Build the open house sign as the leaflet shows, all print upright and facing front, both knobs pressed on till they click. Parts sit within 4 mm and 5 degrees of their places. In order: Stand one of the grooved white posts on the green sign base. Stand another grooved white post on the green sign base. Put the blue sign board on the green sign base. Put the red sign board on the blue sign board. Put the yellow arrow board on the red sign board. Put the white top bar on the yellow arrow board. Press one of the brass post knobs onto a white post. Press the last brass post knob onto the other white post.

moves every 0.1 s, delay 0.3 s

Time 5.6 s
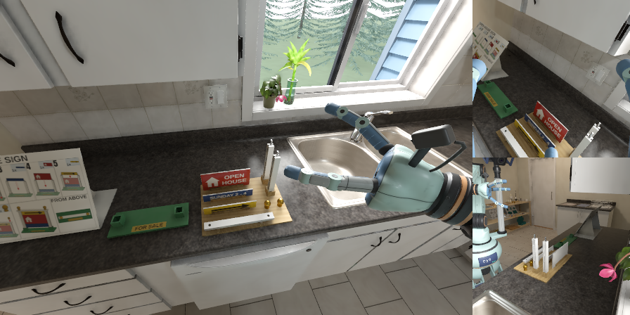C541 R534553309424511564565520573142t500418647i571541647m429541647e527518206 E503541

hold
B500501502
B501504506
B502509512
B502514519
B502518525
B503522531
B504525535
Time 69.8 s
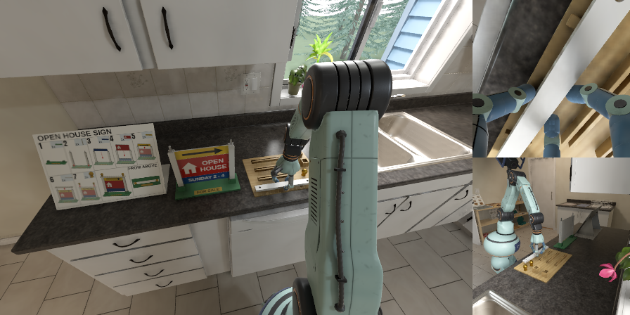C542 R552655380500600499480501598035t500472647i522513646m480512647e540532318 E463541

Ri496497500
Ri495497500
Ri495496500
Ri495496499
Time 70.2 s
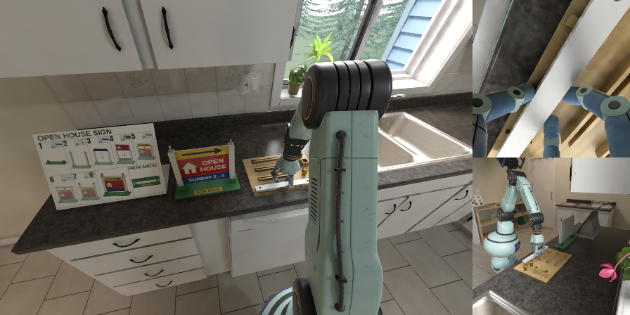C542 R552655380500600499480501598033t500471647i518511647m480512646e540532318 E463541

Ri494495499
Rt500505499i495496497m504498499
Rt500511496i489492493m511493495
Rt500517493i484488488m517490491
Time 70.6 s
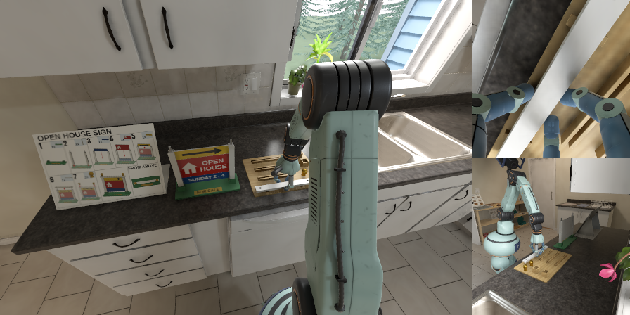C542 R552655380500600499480501598031t500470647i514510648m480512646e540532318 E463541

Rt500517493
Rt500518493i491487493m508492496
Rt500517493i496487495m502493498
Ri497486495m502492498
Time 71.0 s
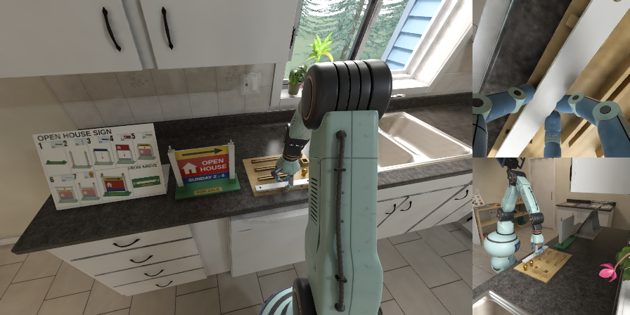C542 R552655380500600499480501598018t500472646i505509643m490509642e540532318 E463541

R499498500i497485495
R498488500
R495476499i498484495m501491498
R483468496499500500500
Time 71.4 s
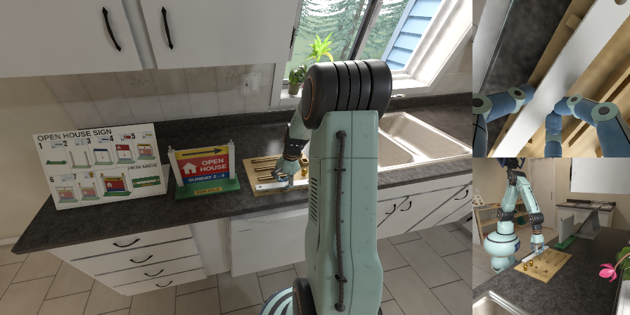C542 R552655380500600499480501598017t500472646i505508643m491508642e540532318 E463541

R470465493
R463464491t500518493i499484495m500491498
R462464491499500500500
R462465491498500500500i500484496m499491499
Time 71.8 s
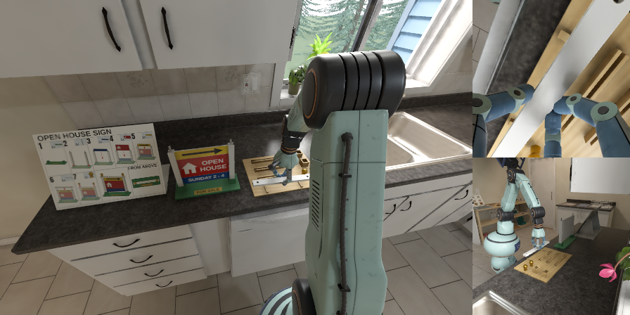C542 R547644378500600498480502598017t500471646i505507643m491508642e538528313 E463541

R462465491498500500500
R462466491498500500500t500519492m498491498
R462466492
R462465492498500500500
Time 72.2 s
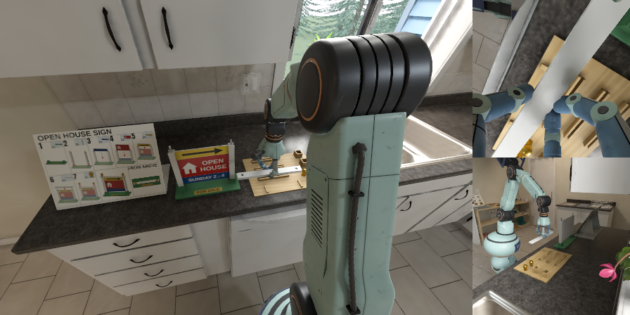C542 R530628374501600497480503598017t500471647i505507644m491507643e533522302 E463541

R462465491i500485496m497490499
R462466491
R462466492498500501500
R461466494
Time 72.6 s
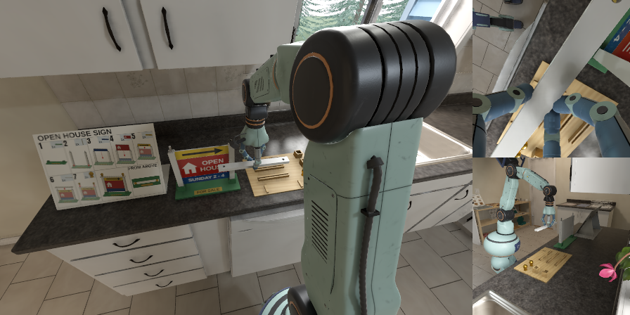C542 R513613371502600495480505598017t500470647i505507644m490507642e529519294 E463541

R459469498498500500500
R457478507498500500500
R455486517
R455494525498500500500
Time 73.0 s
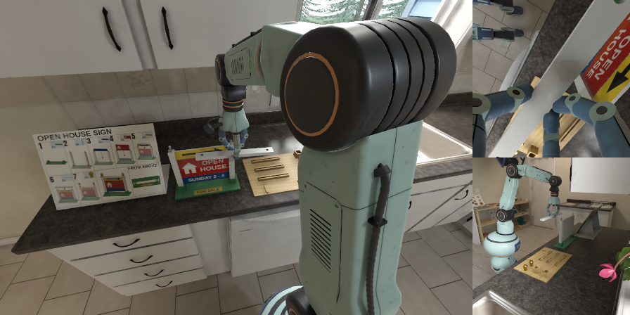C542 R496597367502600494480507598018t500470647i505506644m489506643e526518291 E463541

R458501529
R465508527499500501500
R474510521499500501500
R487507511
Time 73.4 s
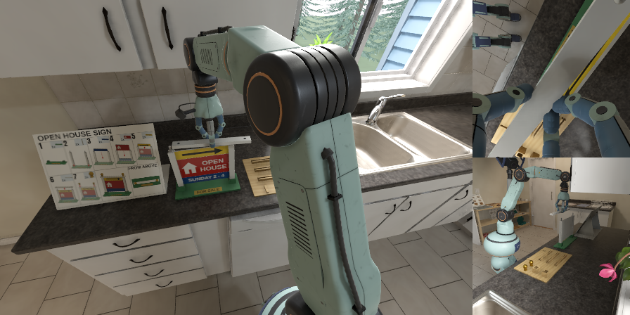C542 R477592375503600491481509598018t500470647i505506644m489506643e518525302 E463541

R496503504
hold
hold
hold
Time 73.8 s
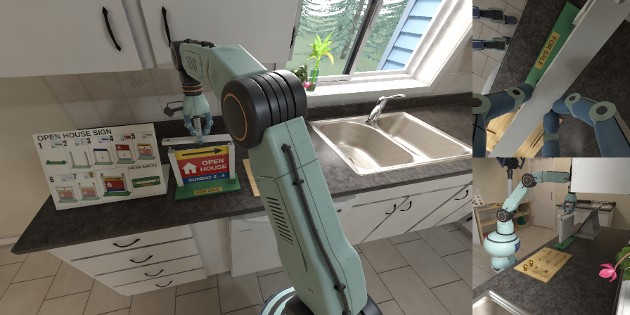C542 R467595382502599490480511598018t500470647i505506644m489506643e510534313 E463541

hold
R499501501503497500500
R498501502505494499500
R498500502503495499500
hold
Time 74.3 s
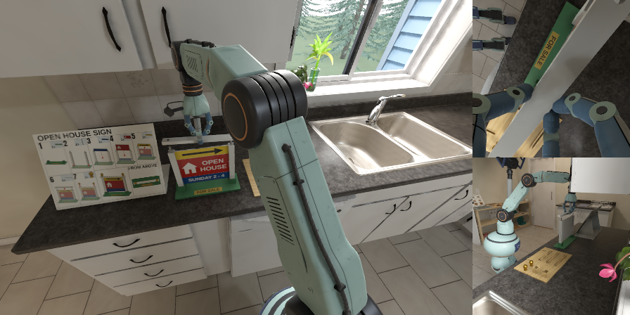C542 R467595382502599490480510598018t500470647i505506644m489506643e510534313 E463541

hold
R500500500
R500501499
R500505499
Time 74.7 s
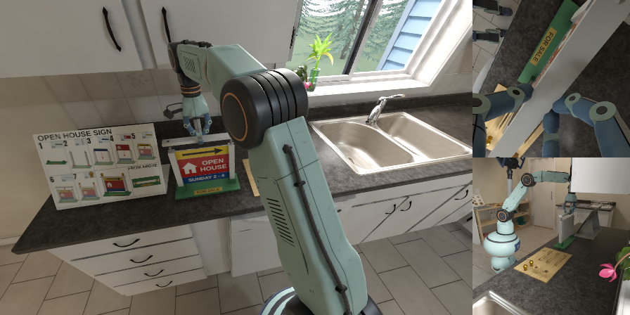C542 R467596383504600494474506596018t500470647i505506644m489506643e509534312 E463541

R500509499
R500511500
R500511500
R501513500
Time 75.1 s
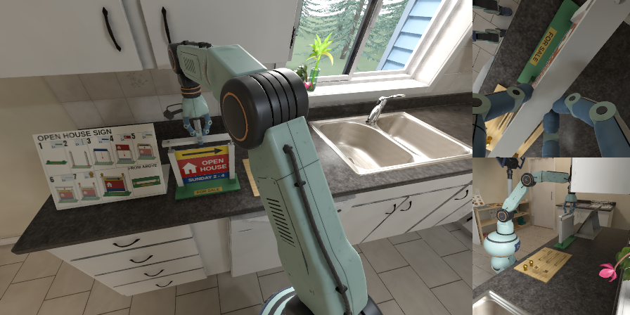C542 R467597383503600495474506596018t500470647i505506644m489506643e509533312 E463541

R500513500
R500508500
R500502500
hold
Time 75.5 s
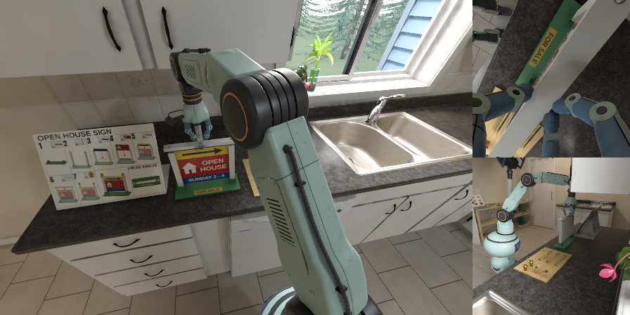C542 R467602383504600494474506596018t500470647i505506644m489506643e509534312 E463541

hold
Rt500516494i499493497m499493498
R500500500t500505498i500496499m500498499
Rt500499500i501500500m499500500
Rt500497500i503501500m497501500
